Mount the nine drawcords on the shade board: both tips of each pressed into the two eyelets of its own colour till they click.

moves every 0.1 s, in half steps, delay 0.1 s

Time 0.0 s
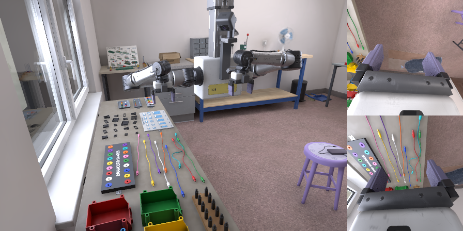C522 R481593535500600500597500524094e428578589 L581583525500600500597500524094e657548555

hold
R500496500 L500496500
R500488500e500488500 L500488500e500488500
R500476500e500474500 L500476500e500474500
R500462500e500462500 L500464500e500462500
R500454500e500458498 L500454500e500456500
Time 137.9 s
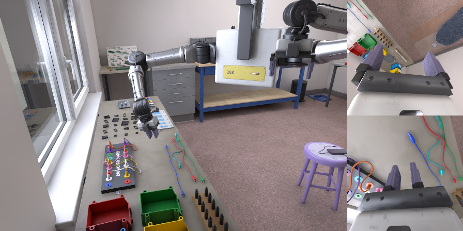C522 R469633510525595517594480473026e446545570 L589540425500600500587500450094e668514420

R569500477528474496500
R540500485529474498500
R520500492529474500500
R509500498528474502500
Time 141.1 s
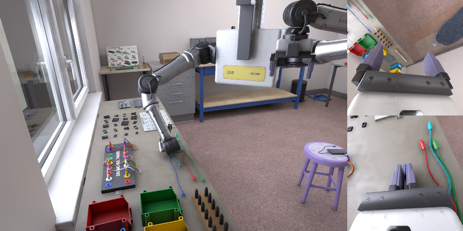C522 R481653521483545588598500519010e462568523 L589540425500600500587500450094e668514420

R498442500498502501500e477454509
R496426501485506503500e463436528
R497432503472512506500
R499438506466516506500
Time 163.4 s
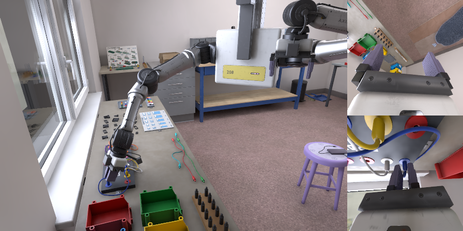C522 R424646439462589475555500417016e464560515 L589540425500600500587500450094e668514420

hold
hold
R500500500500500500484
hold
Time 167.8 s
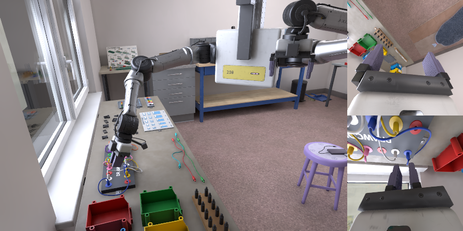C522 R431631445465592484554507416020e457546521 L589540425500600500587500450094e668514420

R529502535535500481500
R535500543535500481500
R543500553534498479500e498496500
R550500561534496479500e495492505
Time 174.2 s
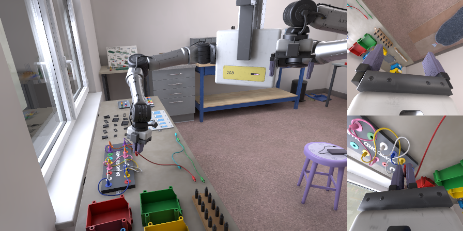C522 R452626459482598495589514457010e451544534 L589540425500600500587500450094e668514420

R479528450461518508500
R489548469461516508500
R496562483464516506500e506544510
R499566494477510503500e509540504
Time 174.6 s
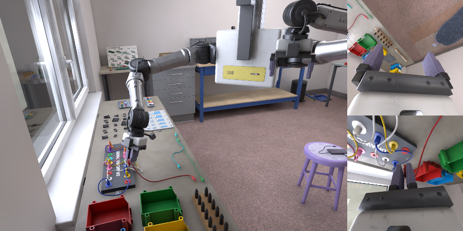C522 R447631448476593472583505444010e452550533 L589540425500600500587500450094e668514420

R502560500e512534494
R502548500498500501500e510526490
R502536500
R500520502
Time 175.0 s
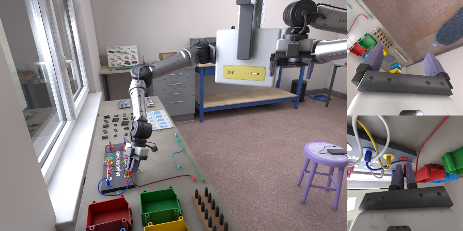C522 R446643447473589464580500440010e454558533 L589540425500600500587500450094e668514420

hold
R500502500
hold
hold
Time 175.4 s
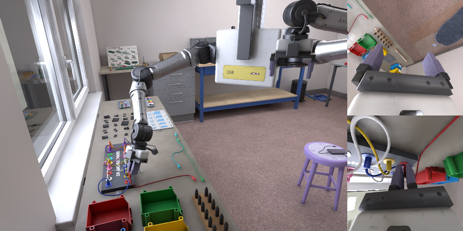C522 R446645447472589463580500440010e455559532 L589540425500600500587500450094e668514420

R502506500
R500512500
R500510500
R498504500
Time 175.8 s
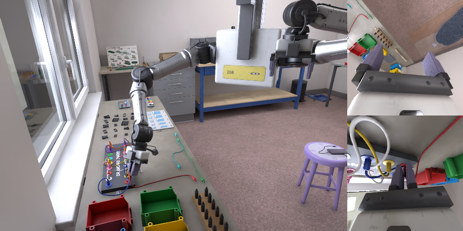C522 R446647447473589463580500440010e455560532 L589540425500600500587500450094e668514420

R489500495
R476500488
R468500487
R472500487
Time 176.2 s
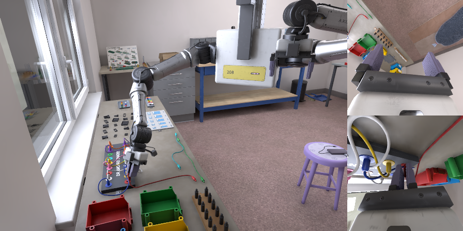C522 R444647446473589463580500441010e456560531 L589540425500600500587500450094e668514420

R485500493
R497500497
R509500504
R519500508
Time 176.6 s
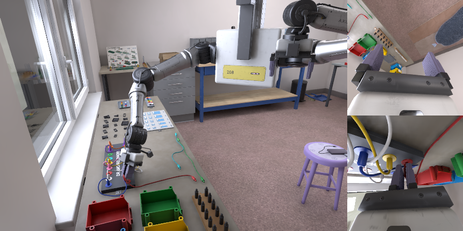C522 R441647444473589463580500441010e457561529 L589540425500600500587500450094e668514420

R517502508
hold
hold
hold
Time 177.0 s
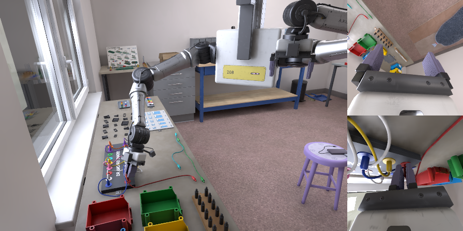C522 R443647446472589463580500440010e456561531 L589540425500600500587500450094e668514420

R501510502
R503514505
R503516505
hold
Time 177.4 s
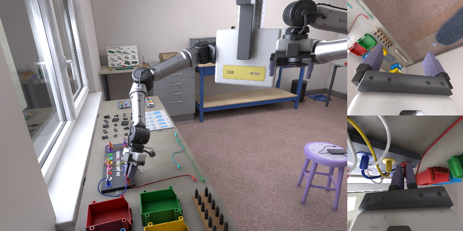C522 R443647445472588463580500441010e456561531 L589539425500600500587500450094e668514420

hold
hold
R503504507
R503496505
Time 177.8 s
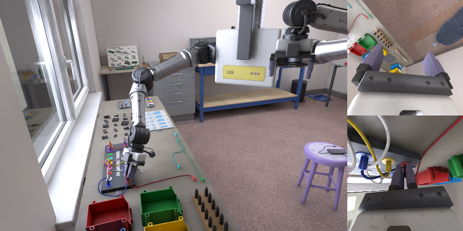C522 R443647445472588462580500441010e456561531 L589540425500600500587500450094e668514420

R503494505
hold
R498500500
R498506500
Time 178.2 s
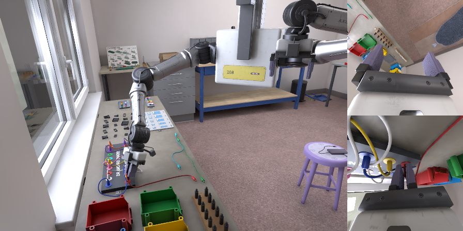C522 R444647446473589463580500440010e456560531 L589540425500600500587500450094e668514420

R501512502
R501514504
R503516505e503502495
hold
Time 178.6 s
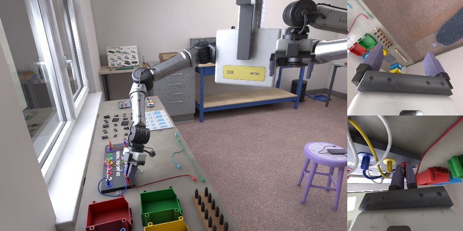C522 R443647446472588463580500441010e456561531 L589539425500600500587500450094e668514420

hold
hold
R501506502
R500498500502500499500
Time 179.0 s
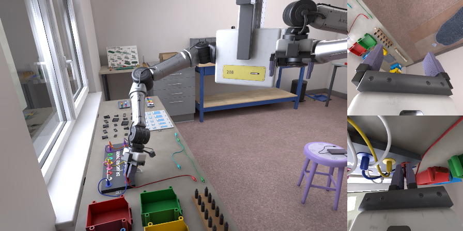C522 R443647446472588462580500440010e456560531 L589540425500600500587500450094e668514420

R500494500495500505500
R500492500485500511500
R499496498478500515500
R497500497478500517500
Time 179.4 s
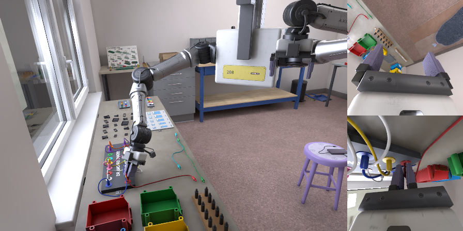C522 R443646446468585457580500440010e455561532 L589540425500600500587500450094e668514420

R500502498485500511500
R500500498493500504500
hold
hold
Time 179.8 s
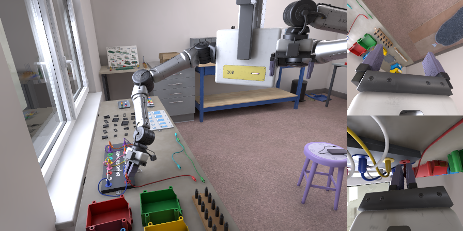C522 R443646445463578450580500440010e455564536 L589540425500600500587500450094e668514420

hold
R500506500
R500512500
R501516502
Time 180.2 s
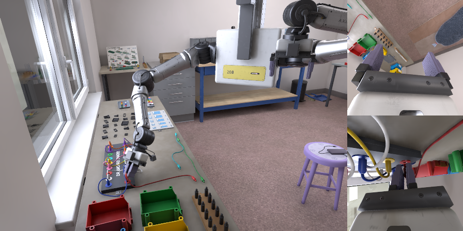C522 R443647445462578450580500440010e455564536 L589540425500600500587500450094e668514420

R503516503
R501512504
hold
hold
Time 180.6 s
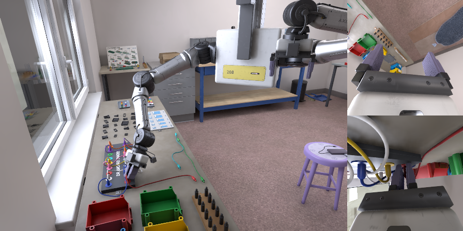C522 R443649445463578449580500441010e456566535 L589539425500600500587500450094e668514420

R503512507
R502518509
R504524511
R504528511
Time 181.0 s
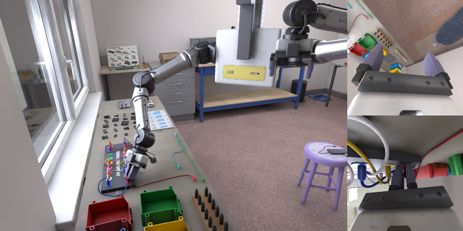C522 R443649445462577449580500441010e456567536 L589539425500600500587500450094e668514420

R504530511
hold
hold
R501516506e502496490
R500504502504500499510
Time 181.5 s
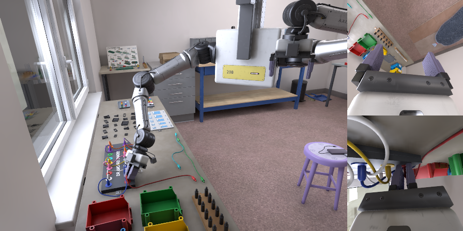C522 R443649445462577449580500441010e456567536 L589540425500600500587500450094e668514420

R500500502504500499506
hold
hold
R500500500
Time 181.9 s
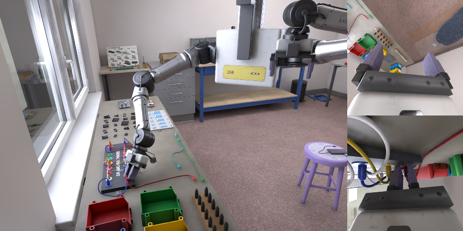C522 R443649445463578450581500441019e456566535 L589540425500600500587500450094e668514420

hold
R498498500
R498484500
R498472500
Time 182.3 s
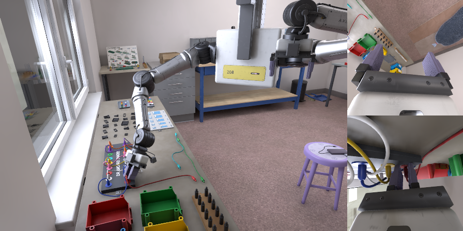C522 R443649445463578450580500441016e456566534 L589539425500600500587500450094e668514420

R498478500
R500492500
hold
hold
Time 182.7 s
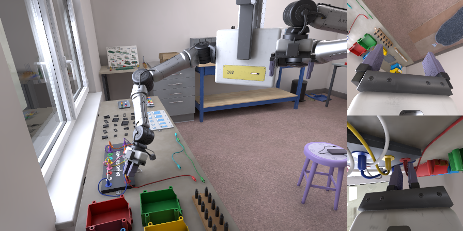C522 R443646445463578450580501441016e455563535 L589540425500600500587500450094e668514420

hold
hold
R500500500500500500484
hold
hold
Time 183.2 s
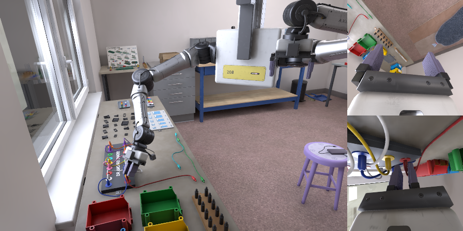C522 R443646445463578450580501441016e455563536 L589540425500600500587500450094e668514420

hold
hold
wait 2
R500504500
R500508500
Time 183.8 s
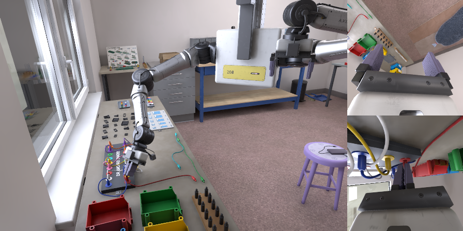C522 R443646445463578450580501441003e455563535 L589540425500600500587500450094e668514420

R501514504
R504520509
R506526512
R507528512
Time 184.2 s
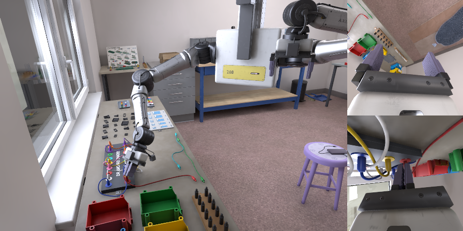C522 R442646445462577449580500440003e455564536 L589539425500600500587500450094e668514420

R508524510
hold
hold
R503512503
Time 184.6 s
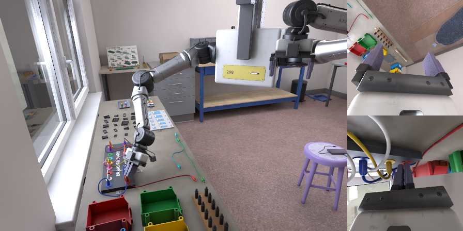C522 R442647445462577449580500441003e456566537 L589540425500600500587500450094e668514420

R500502498505500497523
R500500498
hold
R500502498
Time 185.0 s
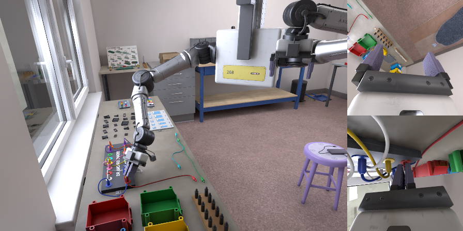C522 R443647445462578450580500441010e456565536 L589540425500600500587500450094e668514420

hold
hold
R503496503
R511478515
